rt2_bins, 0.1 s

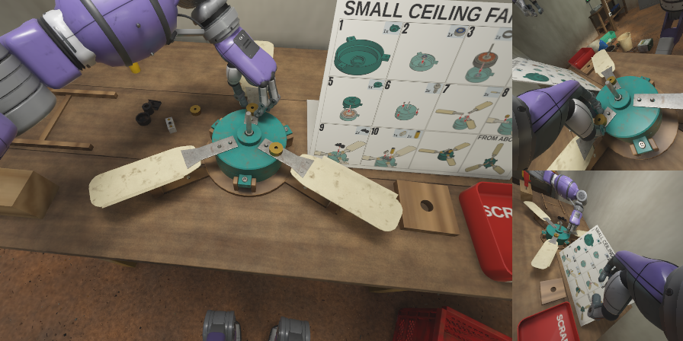R 364 -416 323, 0 0 -100, 74 67 0, 16, tips 17 25 106, 17 69 108, 6 44 74, -10 40 66. L 511 50 95, 0 0 -100, 36 93 0, 21, tips 13 -30 124, 25 -65 126, 6 -66 125, -10 -43 56. Base. Head 6 61. Camera 159 6 468, 48 5 -88, 10 -100 0

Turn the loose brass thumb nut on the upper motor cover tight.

0 128 128 128 128 128 128 212 128 128 128 128 128 128 128 128 128 128 128 128 127 128 128 128 128 166 191 128 128 128 128 128 128 128 128 128 128 128 128 128 128 128 128 128
